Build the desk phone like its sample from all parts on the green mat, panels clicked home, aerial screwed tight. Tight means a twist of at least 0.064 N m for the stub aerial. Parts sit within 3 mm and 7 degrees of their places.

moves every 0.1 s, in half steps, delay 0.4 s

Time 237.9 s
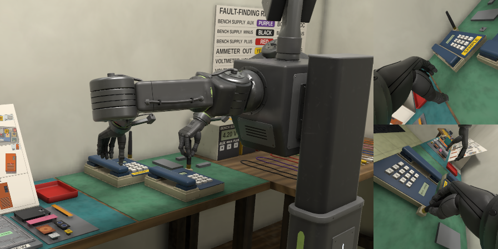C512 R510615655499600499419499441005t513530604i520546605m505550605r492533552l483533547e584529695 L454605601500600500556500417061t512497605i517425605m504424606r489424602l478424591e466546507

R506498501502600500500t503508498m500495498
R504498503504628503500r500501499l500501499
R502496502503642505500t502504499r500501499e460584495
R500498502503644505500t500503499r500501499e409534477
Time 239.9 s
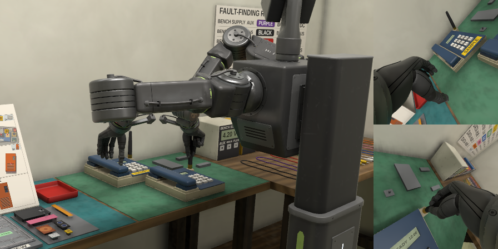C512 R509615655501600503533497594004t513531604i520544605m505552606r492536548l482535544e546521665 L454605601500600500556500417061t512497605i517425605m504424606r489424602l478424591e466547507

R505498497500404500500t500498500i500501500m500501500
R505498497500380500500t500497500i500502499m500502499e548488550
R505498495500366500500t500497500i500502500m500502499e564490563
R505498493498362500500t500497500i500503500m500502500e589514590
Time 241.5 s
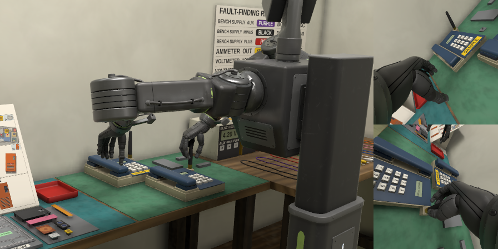C512 R512616654501600499405501468017t513525604i520554606m505555606r492534554l483532549e582525694 L454605601500600500556500417061t512497605i517425605m504424606r489424602l478424591e466546507

hold
hold
hold
hold
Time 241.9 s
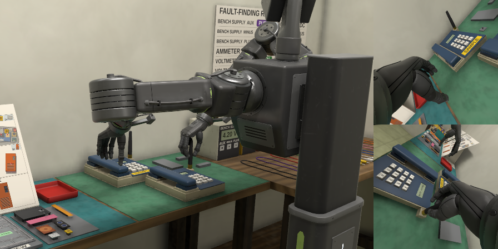C512 R511614655498600499413497451016t513525604i520554606m505553605r492534555l482533550e577516688 L454605601500600500556500417061t512497605i517425605m504424606r489424602l478424591e466546507

hold
R502500498e510516510
Re531544530
Re552576546
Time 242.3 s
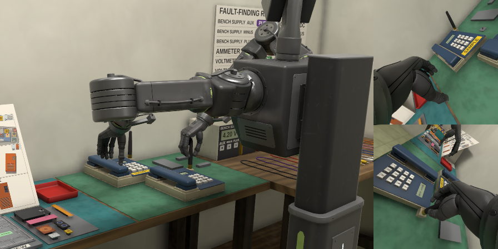C512 R511614655498600499413497451016t513525604i520554606m505553605r492534555l482533550e577516688 L454605601500600500556500417061t512497605i517425605m504424606r489424602l478424591e466546507

Re567602553
Re569614547
Re562618536
Re554618524
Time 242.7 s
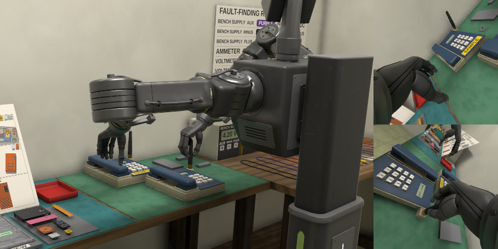C512 R510614655498600499413498451016t513525604i520554606m505553605r492534555l482533550e578518690 L454605601500600500556500417061t512497605i517425605m504424606r489424602l478424591e466546507

Re544604514 Le498498502
hold
hold
hold
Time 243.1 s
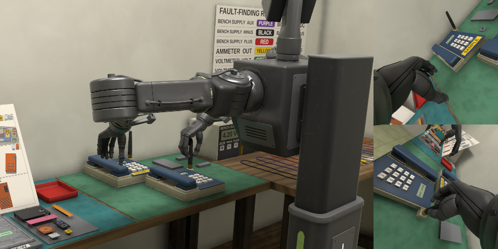C512 R511614654498600499413498451016t513525604i520554606m505553605r492534555l482533550e589535698 L454605601500600500556500417061t512497605i517425605m504424606r489424602l478424591e466546507

hold
R502500500500478500500
R504500503500454500500
R503500505500422500500
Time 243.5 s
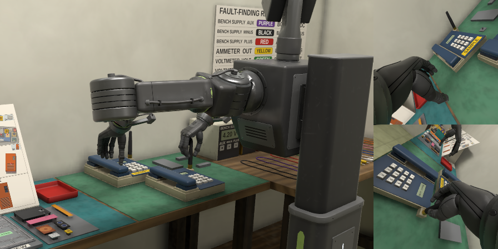C512 R511614655498600499413498451016t513525604i520554606m505553605r492534555l482533550e594548699 L454605601500600500556500417061t512497605i517425605m504424606r489424602l478424591e466546507

R501498504500396500500
R501498504498378500500
R500496502498372502500t500502500i500496500m500498500
R500496502496388501500t500505500i500494500m500495500
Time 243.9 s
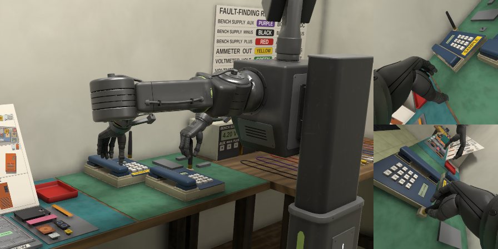C512 R511615655499600499421498439016t513525604i520554606m505553605r492534555l482533550e594548699 L454605601500600500556500417061t512497605i517425605m504424606r489424602l478424591e466546507

R500496502498410502500i500494500e427502476
R502498502500444500500t500505500i500494500m500495500
R502498502502476500500t499500500i500493500m500501500
R504498501502518500500t500503499i499497499m500498499
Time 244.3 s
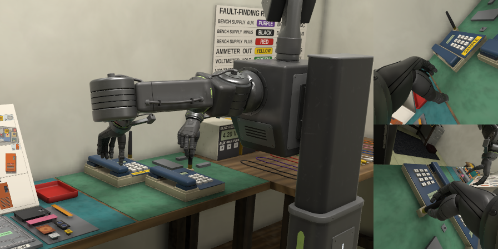C512 R511614656500600498475498403013t513526604i520552606m505552605r492534555l482533550e586555697 L454605601500600500556500417061t512497605i517425605m504424606r489424602l478424591e466546507

R504500501502554500500t500508497i498496497m499496497r500500498l500501499
R504500503500592500500i498497498l500500498e567486523
R504500501500616500500i499496498m500495498r500500497
R504498501500626500500l501500498
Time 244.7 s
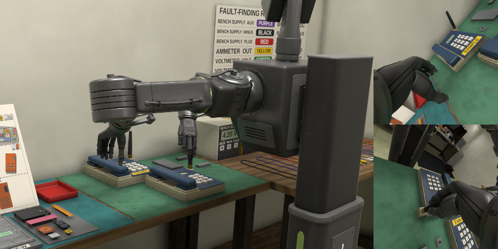C512 R510614656500600497505497400007t513528605i521547607m506550606r492534555l482533550e577555694 L454605601500600500556500417061t512497605i517425605m504424606r489424602l478424591e466546507

R504498501500622502500i499494498r500500498l501501498e556442516
R502498500497614504500r500500498e528428505
R504498499497606504500t501505499r500500498l500500498
R505498497497600504500
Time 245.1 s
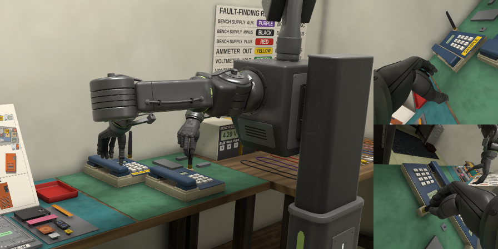C512 R511615656500600499457499410005t512531604i520548606m505550605r492534553l482533548e586553697 L454605601500600500556500417061t512497605i517425605m504424606r489424602l478424591e466546507

R505500497498606502500r500500498l500500498
R502498498500620502500
R502498500499634504500e461570489
R500498500501642504500t502505498i498495498r499501499l500501499e420538481
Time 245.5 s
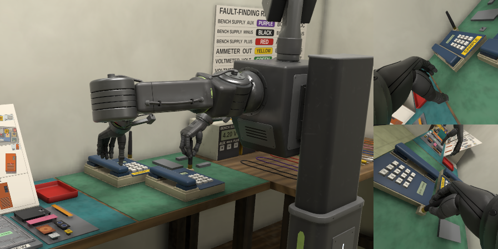C512 R511615656499600500411499454005t513531604i521548606m506550605r492534550l483533545e593543699 L454605601500600500556500417061t512497605i517425605m504424606r489424602l478424591e466546507

R501498496501640504500e376476467
R501498496502634502500e333380436
R502498498504624503500e326334409
R504496503506610501500t502505499r500501499e347344392
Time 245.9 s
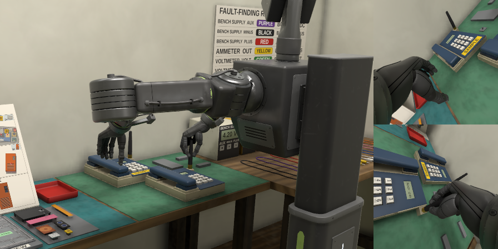C512 R511615656500600500402500520005t512531604i521547606m506550605r492534549l482534544e592551699 L454605601500600500556500417061t512497605i517425605m504424606r489424602l478424591e466546507

R503496505506590499500e392394405
R504496503504558499500
hold
Ri499496499
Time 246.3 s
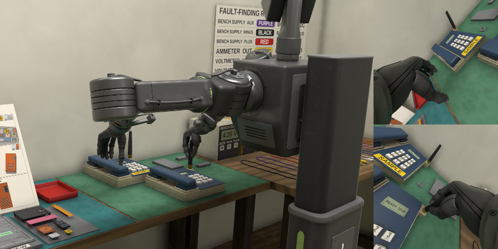C512 R510615655498600499441499581005t512531604i520547605m506551605r491535548l482534543e570539691 L454606601500600500556500417061t512497605i517425605m504424606r489424602l478424591e466546507

Rt501504499i499497499m499496498r500500501l500500501
R504498501t501505499
R504498501500498500500e500494498
R504498501500482500500t500502499i500499499m500499499e503480494
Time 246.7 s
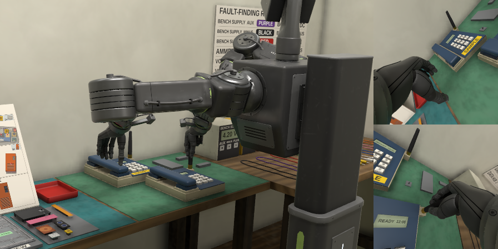C512 R510614656499600502470498595006t513530604i520547605m506549605r491535547l482534543e556526679 L454605601500600500556500417061t512497605i517425605m504424606r489424602l478424591e466546507

R504498501500458500500t500499500i500501500m501500500r500500499l500500499
R506498501500424500500i500501500m501501500
R506498501500394502500t500498500i500502500m501502500e574488550
R506498501498374502500t500498500i500502500m500503500e610518577
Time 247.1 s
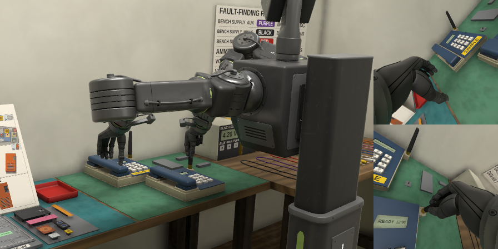C512 R510614656499600502470498595006t514529605i520547605m505549605r491535548l482535544e556526679 L454605601500600500556500417061t512497605i517425605m504424606r489424602l478424591e466546507

R506498501500364502500t500497500i500503500m500504500e636550590
R506498503500362502500i500504500m500502500r500500501l501500501e640564581
R506498503502362502500t499499500i500504500m500501500r500499503l500500501e623552559
R504496503499388504500l500499504e580528531
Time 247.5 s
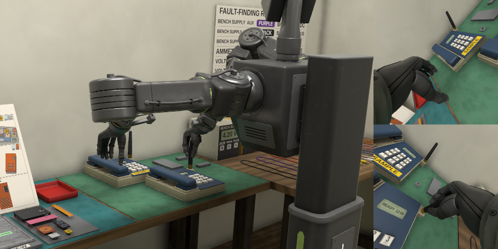C512 R510614656499600501433498574010t514527605i521549605m506551605r492535548l482535543e561522682 L454605601500600500556500417061t512497605i517425605m504424606r489424602l478424591e466546507

R500496502499420506500e544506514
R498496502499450506500r500500504e516492503
R500498500500464502500i499500500e499484496
R502498500500468500500r500500504l500500501
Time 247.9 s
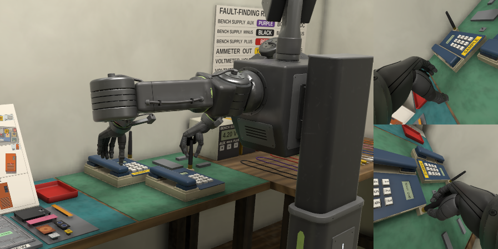C512 R511615656500600500400500506016t514525605i521553605m506553605r492534549l482534544e582530695 L454605601500600500556500417061t512497605i517425605m504424606r489424602l478424591e466546507

R502498498498468500500r500500502l500500501
R502498500498468500500l500500501e464446473
R502498502500470500500l501500501e464450473
R500498502502470502500l501499502e484482489
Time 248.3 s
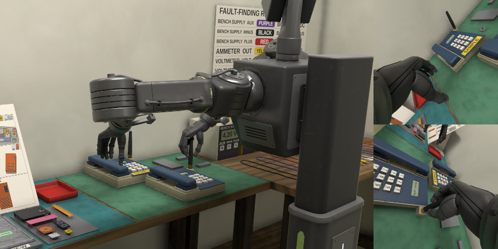C512 R511614656498600499403498475016t513525605i520554605m506553605r492534554l482534547e587530696 L454605601500600500556500417061t512497605i517425605m504424606r489424602l478424591e466546507

R498498502502462502500l500500501e522552522
R500500498500450502500l500500501
R506498499498440500500
R508498501498434500500
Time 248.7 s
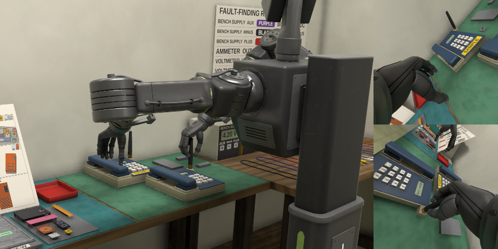C512 R511614656499600498410498457016t513525605i520554605m506553605r492534555l482533549e582522693 L454605601500600500556500417061t512497605i517425605m504424606r489424602l478424591e466546507

R506498501500420500500
R502498500500398500500t499501500i500499500
R500498498498390502500t499506500i500495500m500495500
R500498498498400502500e438540482
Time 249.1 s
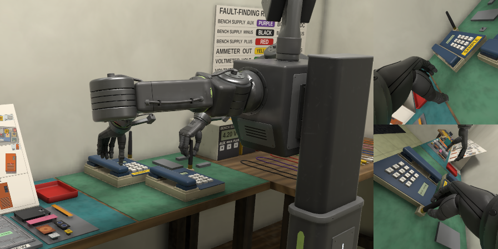C512 R510614656499600499424498435016t513525605i520554605m506553605r492534555l482533550e587533697 L454605601500600500556500417061t512497605i517425605m504424606r489424602l478424591e466546507

R500498498498430502500t500506500i500494500m500495500 Le500502502
R502498498500462500500t500505500i500500499m500501500
R504498499500500500500t500504498i500497499m499499499
R504500499500534500500t501509497i499495498m499496498r500500498l500500498
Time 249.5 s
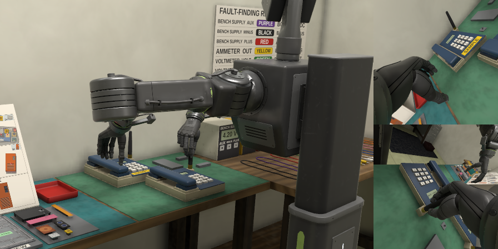C512 R511614656500600498470498405011t512528605i520552606m506551605r492534555l482533550e585547697 L454605601500600500556500417061t512497605i517425605m504424606r489424602l478424591e466546507

R504500499502570500500l501500498
R504500501502600500500t501509497r500500498
R504500499500608500500t501506498i499497499m500497499r500500498l501500498e553446512
R502498498498600502500t501506498r500500498
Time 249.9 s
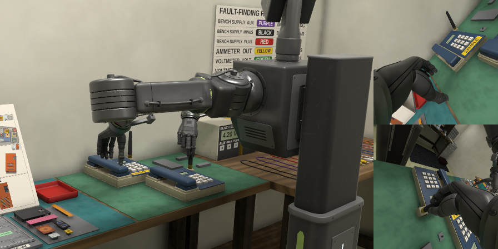C512 R510614656500600497489497401007t512530605i520550605m505550605r492534555l482533550e579549695 L454605601500600500556500417061t512497605i517425605m504424606r489424602l478424591e466547507

R502498498498588502500t502507498i499496499r500500498l500500498
R502498500500578502500t502508498m500496499r500500498l500500498e476392477
R504498499498568502500r500500498e481424482
R503498494498560502500t501508497m500497499r500500498l500501498e509496504
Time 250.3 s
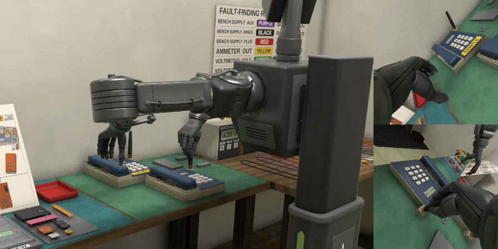C512 R511614656500600499440499420006t512531604i520549605m505549605r492534552l483533547e587544698 L454605601500600500556500417061t512497605i517425605m504424606r489424602l478424591e466547507

R503500496498556500500i499494498r500501498
R502500498500558502500
R502500498500572500500i499497499l500501499
R502498498500596500500
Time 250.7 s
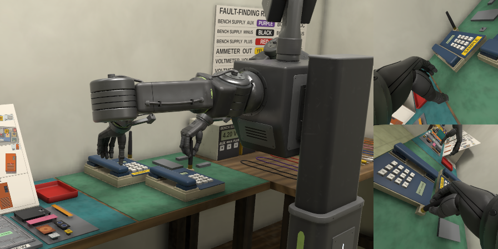C512 R511614656498600499412498453005t512531605i520550606m505549605r492534550l482533545e586529696 L454605601500600500556500417061t512497605i517425605m504424606r489424602l478424591e466546507

R500498500500616500500t503508498i499496499r499501499e472576497
R500498500502628502500e435552486
R500498498502620502500e407510477
R500498498502604502500e398474467
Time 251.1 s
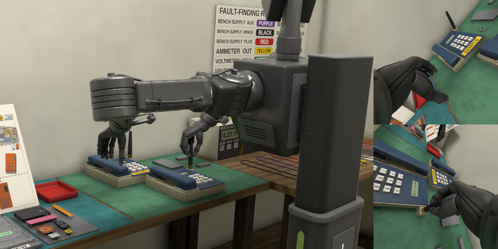C512 R511614656499600499401499486005t511531604i520549605m505549605r492535548l482535543e591538699 L454605601500600500556500417061t512497605i517425605m504424606r489424602l478424591e466546507

R500498500502574500500e414460468
R502498500504544501500
hold
hold
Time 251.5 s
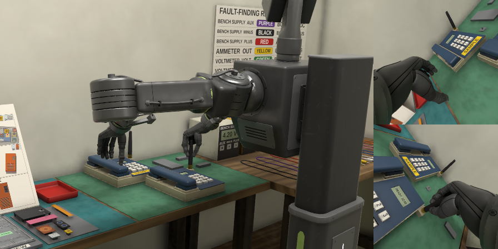C512 R511614656498600500414499551005t511531604i520549606m505549605r491535548l482535543e584548697 L454605601500600500556500417061t512497605i517425605m504424606r489424602l478424591e466546507

R502498502500502498500
Rt504508498m500498499
Rt503506498i499497499r500500501l500499501
Rt504507498
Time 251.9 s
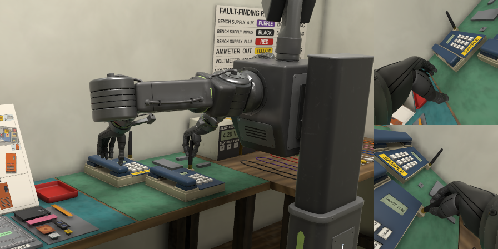C512 R511614656497600501430497571005t511530604i520549605m505549605r491535548l482535543e573543693 L454605601500600500556500417061t512497605i517425605m504424606r489424602l478424591e466546507

Rt503509497i499496499
R502500500t503510497m500498499e491478494
Rr500501499l501501499e484462489
R502500500500494500500t502506498i499497499r500500499e488454490
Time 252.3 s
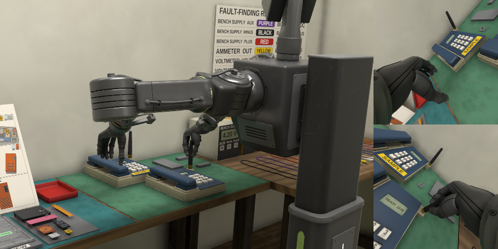C512 R511614656498600501430498572006t512530605i520549605m505548605r491535548l482534544e573543693 L454605601500600500556500417061t512497605i517425605m504424606r489424602l478424591e466546507

R502498500500474500500t500501500i500499500m500499500r500499500l500499500e508460499
R504500501500446500500t500499500i500501500m500501500r500500501l500499501
R504498503500412500500t500499500i500502500m500502500
R504500501500386500500t500498500i500503500m500503500
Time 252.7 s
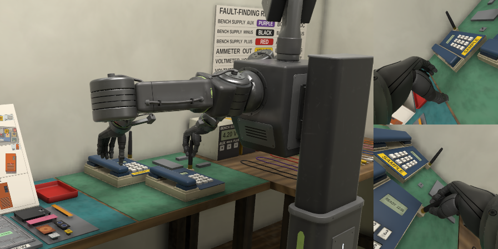C512 R511614656498600501430498571006t512530604i520549606m505548605r491536548l482535544e572540692 L454605601500600500556500417061t512497605i517425605m504424606r489424602l478424591e466546507

R504498501500370500500t500498500i500503500m500503500e578472521
R506498501500374502500t500497500i500503500m500503500e557472511
R504496503499404504500r500499502l500500501e536476505
R502496502497436504500t501499500r500499504e513478498
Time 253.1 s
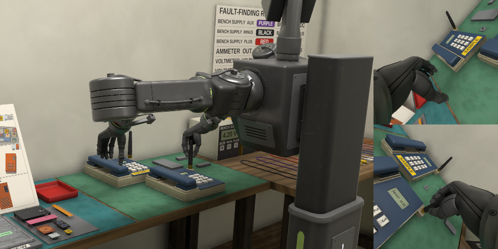C512 R511614656498600501411498545009t512528605i520550606m505550605r491535549l482534544e576534693 L454605601500600500556500417061t512497605i517425605m504424606r489424602l478424591e466546507

R500496500498460502500r500500503l501498503
R500498500498470500500r500500503l501498503e486470489
R500498500500472500500
R502498498500474500500e468456476
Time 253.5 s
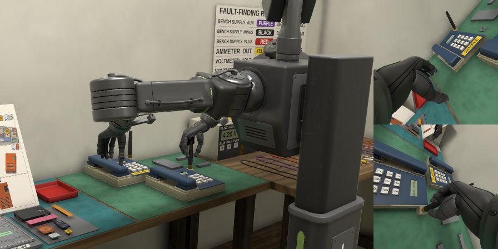C512 R511615656498600500402498482015t512525605i520553606m505553605r491535550l482534545e586530696 L454605601500600500556500417061t512497605i517425605m504424606r489424602l478424591e466546507

R504500501500474500500r500500501l500500501e466454473
R502498500500474500500e475472481
R498498500500474502500r500500501
R498498498502468502500l500501501
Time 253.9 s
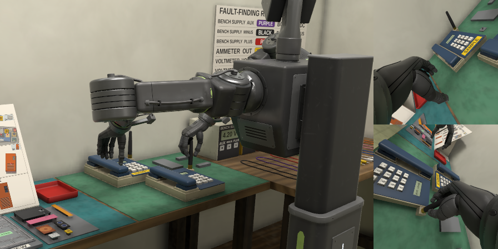C512 R511614656498600499407498463016t512525605i520554606m505553605r491535554l482532548e585525694 L454605601500600500556500417061t512497605i517425605m504424606r489424602l478424591e466546507

R502500500500446500500r500499501e560638550
R506500503500420500500
R507498505498396500500
R506498501498380502500e464596495
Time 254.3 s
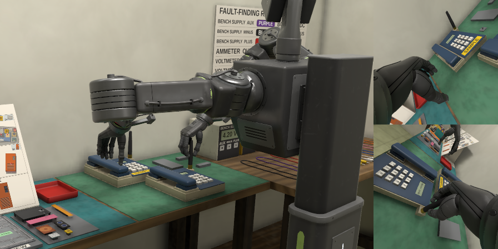C512 R510614656498600499413498450016t512525605i520554606m505553605r491535555l482532549e581521692 L454605601500600500556500417061t512497605i517425605m504424606r489424602l478424591e466546507

R502498498498380502500t500506500i500494500m500496501
R501498496498396502500
R501498496498426502500t500506500i500493500m500495500
R502498498500458500500t500506499i500498499m500500499
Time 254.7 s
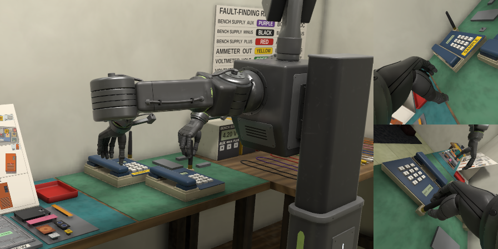C512 R511614657500600499443499418016t512525605i520554606m505553605r492534555l482533550e588542698 L454605601500600500556500417061t512497605i517425605m504424606r489424602l478424591e466546507

R502498500500496500500t500505498i499496498m500498499e489498496
R502500500502532500500t501509496i499494497m500496498r500500498l501500499e519488508 Le500504502
R504500501502568500500t501509497i499494498m500495498l501500498
R504500501502596500500r500500497e565468522
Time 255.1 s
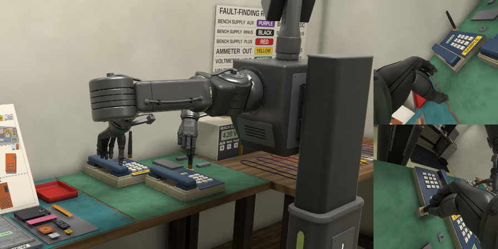C512 R510614656500600497495497400007t513529605i520549607m505549606r492534555l482533550e579551695 L454606601500600500556500417061t512497605i517425605m504424606r489424602l478424591e466546507

R504498501500612500500l501500498
R504498501500614502500r500500498l500500498e543426508
R502498498498608502500r500500498
R502498498498592502500r500500498l500500498
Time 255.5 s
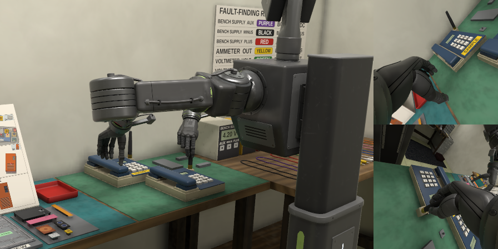C512 R510614656500600498477498403005t512531604i521548605m505549605r492534554l482533548e581550696 L454606601500600500556500417061t512497605i517425605m504424606r489424602l478424591e466546507

R505498497498574502500e485422483
R505498495498562502500i498494498m500497499r500500498l500501498e514498503
R503498496498560502500
R502500498498578502500
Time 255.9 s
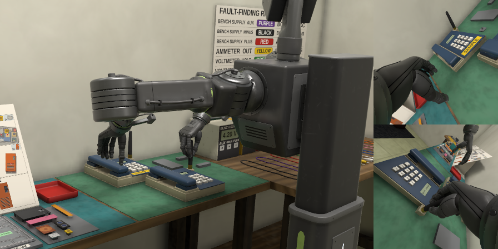C512 R511614656499600499423499436005t513531604i521549606m505549605r492534551l482533546e588539698 L454605601500600500556500417061t512497605i517425605m504424606r489424602l478424591e466546507

R502500500500600502500
R502498500502620502500t503509497r500501499l500501499e486590501 Le500498502
R500498500502628502500e443560487
R500498500502620502500e417522478
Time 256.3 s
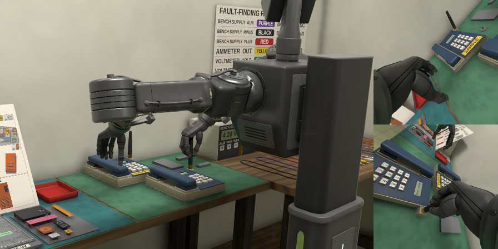C512 R511614656499600499405498468005t511530605i520548605m505549605r492533549l482534544e589533697 L454606601500600500556500417061t512497605i517425605m504424606r489424602l478424591e466546507

R500498500502604502500e405484472 Le497500504
R502498500502572500500r500501499e422470473
R502498500502540500500
hold
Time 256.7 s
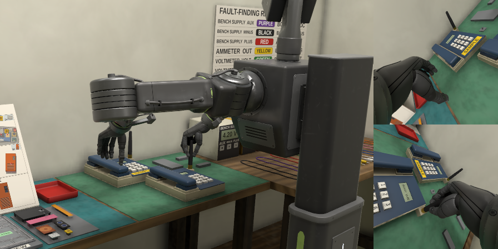C512 R511614656498600500405499532005t512531604i520548606m505549605r492534548l482535543e589547698 L454605601500600500556500417061t512497605i517425605m504424606r489424602l478424591e466546507

hold
Rt503509498i499496499m500497499r500501500
Rt503507498i499497499m500498499l500500501
R502498500500494500500t502505499i500498500m500499500r500500501e502490500
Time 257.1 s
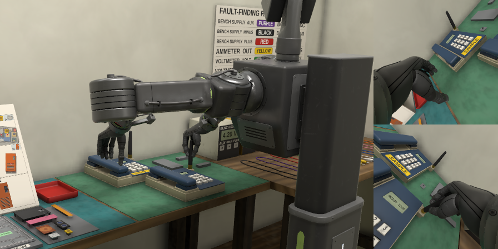C512 R511614656497600501425498566005t512530605i520548605m505549605r492535547l482535543e576545695 L454606601500600500556500417061t512497605i517425605m504424606r489424602l478424591e466546507

R502500500500474500500t500501500i500499500r500499500l501500500e515480505
R504500503500448500500t500499500i500501500m500501500l500500499
R504500503500412500500m500502500e562464518
R504500503500386500500t500499500i500502500m500503500
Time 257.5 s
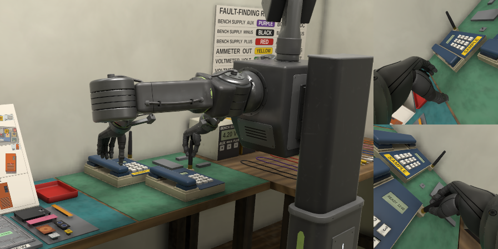C512 R511614656498600501425498566006t512530605i520548606m505549605r492536548l482535543e575544694 L454605601500600500556500417061t512497605i517425605m504424606r489424602l478424591e466546507

R504500501500368500500t500498500i500503500m500503500
R506498499498364500500t500496499i500504499m500503499e522420492
R505498497496372501500m500502500
R500492502497408504500t500498500i500502500l500500501e427368436
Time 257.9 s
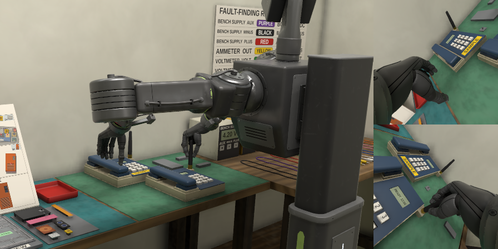C512 R511615656498600500408498539009t512528605i520549606m505550605r492535547l481535543e580541696 L454605601500600500556500417061t512497605i517425605m504424606r489424602l478424591e466547507

R495488507e437404444
R494490509501484506500e467454469
Rr500500502l500500501e484484487
Rt500501500r500499503l501498503e493496495
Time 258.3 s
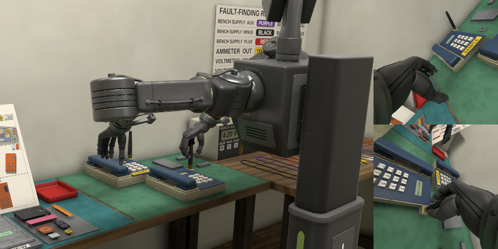C512 R512616655501600498406500465017t512524604i520553605m505555606r492535547l481535543e585528695 L454605601500600500556500417061t512497605i517425605m504424606r489424602l478424591e466546507

hold
Rr500499505l500500502
Rl500500501
Rl500500501
